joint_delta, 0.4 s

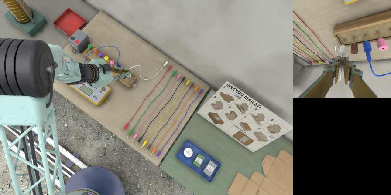R joints -36 44 121 -102 40 160, 770 270 173, 63 -32 -70, 45 89 0, 11. Torso joints 155. Camera 419 0 1282, 26 8 -96, 58 -81 9

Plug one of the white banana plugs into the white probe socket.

R500519499477504529489
